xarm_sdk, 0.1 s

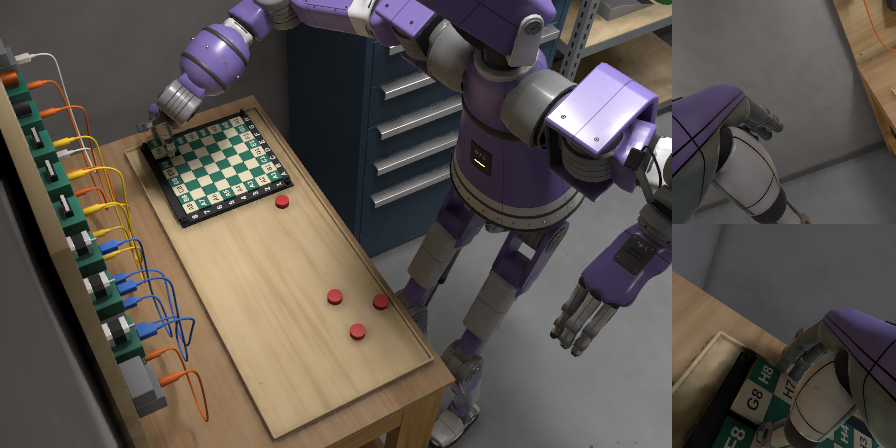R 396 -585 46, 2 -1 -100, -20 -98 0, 51, tips 16 14 124, 24 79 125, 6 79 125, -10 43 56. L 301 385 433, 0 0 -100, -100 0 0, 96, tips 15 12 123, 21 -106 124, 4 -106 125, -13 -107 122. Base. Camera 914 570 1260, -42 -47 -77, -76 65 2
right.set_servo_cartesian([396.0, -585.2, 45.9, 179.8, -1.2, -11.8])
right.set_gripper_position(448)
right.move_thumb(16.0, 13.7, 124.3)
right.move_index(23.8, 79.2, 125.4)
right.move_middle(6.3, 79.4, 125.2)
right.move_ring(-10.0, 42.8, 55.6)
left.set_servo_cartesian([301.5, 384.5, 433.4, 179.9, -0.1, -90.0])
left.set_gripper_position(850)
left.move_thumb(15.0, 12.0, 123.1)
left.move_index(21.1, -105.7, 124.2)
left.move_middle(4.0, -106.2, 125.3)
left.move_ring(-12.5, -106.9, 121.5)
base.move(0.0, 0.0, 0.0)

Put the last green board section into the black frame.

right.set_servo_cartesian([396.5, -584.4, 44.9, 179.8, -1.2, -11.3])
right.set_gripper_position(317)
right.move_thumb(17.1, 28.8, 122.3)
right.move_index(22.7, 71.8, 124.4)
right.move_middle(6.0, 72.0, 123.3)
right.move_ring(-10.0, 42.5, 55.9)
left.set_servo_cartesian([301.7, 384.7, 433.4, 179.9, -0.1, -90.0])
